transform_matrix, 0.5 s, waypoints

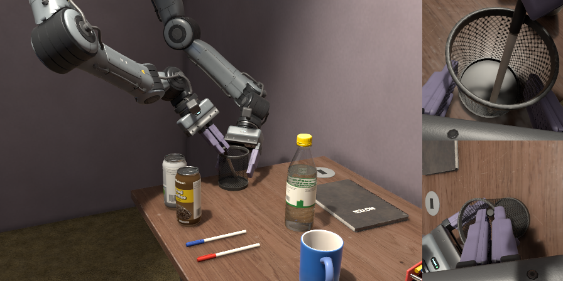R 402 -34 849, 63 10 -77, -50 -70 -51, 8. L 422 12 772, -3 -77 -64, -100 4 0, 78. Base. Camera 788 -1109 1269, -34 88 -33, 93 36 0
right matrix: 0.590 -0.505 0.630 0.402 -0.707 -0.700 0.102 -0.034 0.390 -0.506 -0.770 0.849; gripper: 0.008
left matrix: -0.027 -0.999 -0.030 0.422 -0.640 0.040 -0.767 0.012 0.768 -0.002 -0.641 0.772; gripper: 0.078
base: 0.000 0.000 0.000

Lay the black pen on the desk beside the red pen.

right matrix: 0.571 -0.523 0.634 0.403 -0.735 -0.669 0.110 -0.060 0.366 -0.529 -0.766 0.955; gripper: 0.005
left matrix: -0.027 -0.999 -0.030 0.422 -0.641 0.041 -0.767 0.012 0.767 -0.001 -0.642 0.772; gripper: 0.074
